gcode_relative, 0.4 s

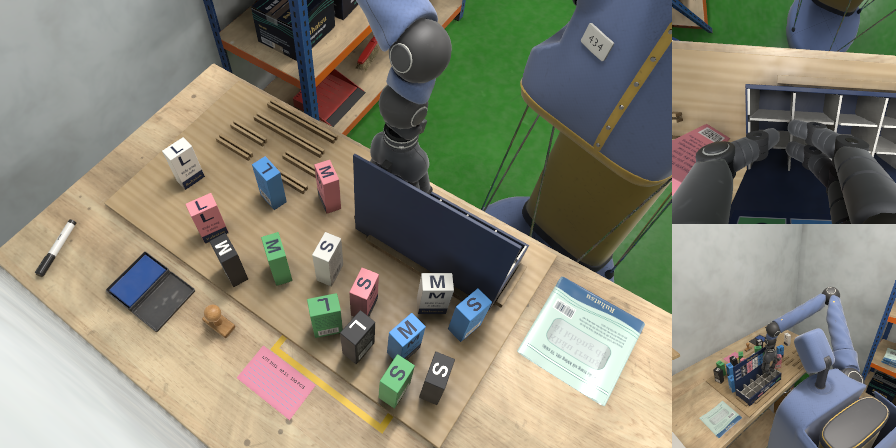R 590 -108 996, 0 0 -100, -28 96 0, 9, tips 0 -17 176, 15 14 176, -15 14 176. Base. Camera 1016 328 1916, -28 -43 -86, -80 60 -5

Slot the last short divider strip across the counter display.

G91 G1 X0.1 Y0.2 Z-2.2 A0.0 B0.0 C0.0 S13.7
M100 (index) 0.0 1.0 0.9
M100 (middle) 0.0 3.0 1.7
